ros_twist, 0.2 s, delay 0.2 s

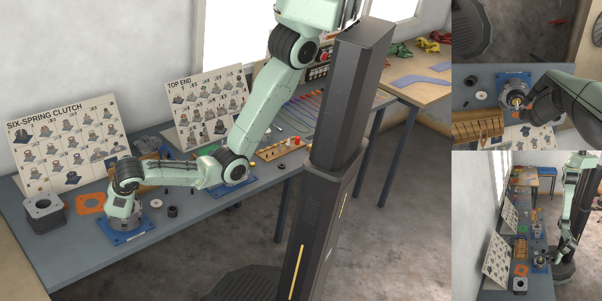R 406 380 172, 62 -65 -45, -7 52 -85, 2, tips 19 41 149, 21 72 150, 8 53 89, -14 49 79. Base. Camera -424 1201 1178, 41 -71 -58, -84 -54 8

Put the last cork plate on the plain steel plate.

twist: {linear: {x: 0.113, y: -0.176, z: 0.020}, angular: {x: 0.97, y: -0.08, z: -0.38}}
gripper: {position: 0.002}
thumb: {thumb_x: 0.000, thumb_y: 0.000, thumb_z: 0.000}
index: {index_x: 0.000, index_y: 0.000, index_z: 0.000}
middle: {middle_x: 0.000, middle_y: 0.000, middle_z: 0.000}
ring: {ring_x: 0.000, ring_y: 0.000, ring_z: 0.000}
cmd_vel: {linear: {x: 0.000, y: 0.000}, angular: {z: 0.00}}
